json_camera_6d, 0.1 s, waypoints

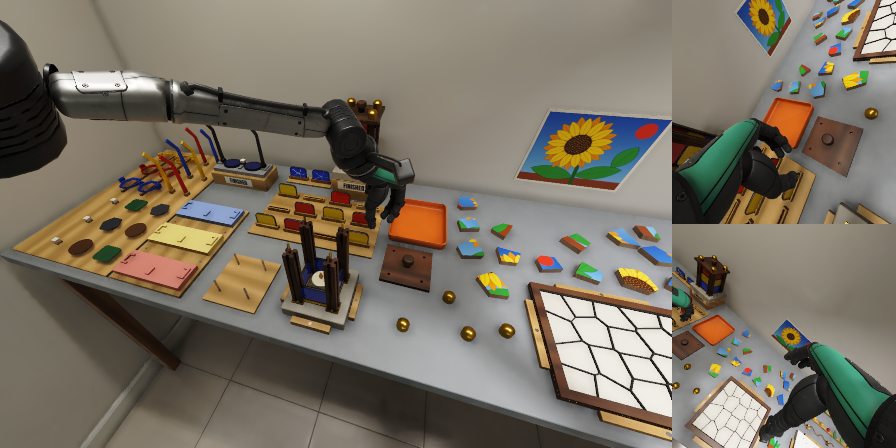R 411 -104 161, 3 73 68, 16 -68 72, 96, tips 15 -12 123, 21 106 124, 4 106 125, -13 107 122, -28 104 102. L 88 -11 532, -5 77 64, -78 37 -51, 27, tips 15 -26 124, 24 -68 125, 7 -68 126, -10 -41 66, -22 -39 59. Base. Head 9 33. Camera 462, -3 -73 -68
{"right": {"position": [0.411, -0.104, 0.161], "rotation": [-0.987, -0.089, 0.131, 0.157, -0.679, 0.717], "gripper": 0.096, "thumb": [0.015, -0.012, 0.123], "index": [0.021, 0.106, 0.124], "middle": [0.004, 0.106, 0.125], "ring": [-0.013, 0.107, 0.122], "little": [-0.028, 0.104, 0.102]}, "left": {"position": [0.088, -0.011, 0.532], "rotation": [0.625, 0.524, -0.578, -0.778, 0.368, -0.509], "gripper": 0.027, "thumb": [0.015, -0.026, 0.124], "index": [0.024, -0.068, 0.125], "middle": [0.007, -0.068, 0.126], "ring": [-0.010, -0.041, 0.066], "little": [-0.022, -0.039, 0.059]}, "base": [0.000, 0.000, 0.000], "head": [0.151, 0.581]}

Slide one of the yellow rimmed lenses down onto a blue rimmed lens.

{"right": {"position": [0.410, -0.102, 0.162], "rotation": [-0.989, -0.082, 0.126, 0.148, -0.675, 0.723], "gripper": 0.096, "thumb": [0.015, -0.012, 0.123], "index": [0.021, 0.106, 0.124], "middle": [0.004, 0.106, 0.125], "ring": [-0.013, 0.107, 0.122], "little": [-0.028, 0.104, 0.102]}, "left": {"position": [0.060, -0.011, 0.559], "rotation": [0.881, 0.311, -0.357, -0.473, 0.587, -0.657], "gripper": 0.028, "thumb": [0.015, -0.025, 0.124], "index": [0.024, -0.067, 0.126], "middle": [0.007, -0.068, 0.126], "ring": [-0.010, -0.040, 0.066], "little": [-0.021, -0.039, 0.059]}, "base": [0.000, 0.001, 0.000], "head": [0.151, 0.580]}
